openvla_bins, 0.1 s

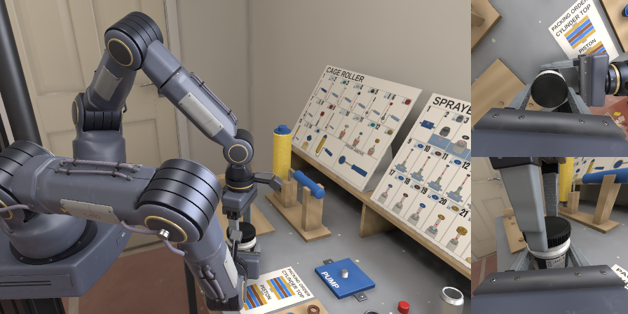R 16 231 935, 16 -16 97, 99 3 -16, 69. L 15 182 912, 3 91 40, -40 38 -84, 71. Base. Camera 1424, -3 -92 -40

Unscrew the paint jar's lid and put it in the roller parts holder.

128 128 128 128 128 128 128 129 119 134 128 130 129 140 128 128 128
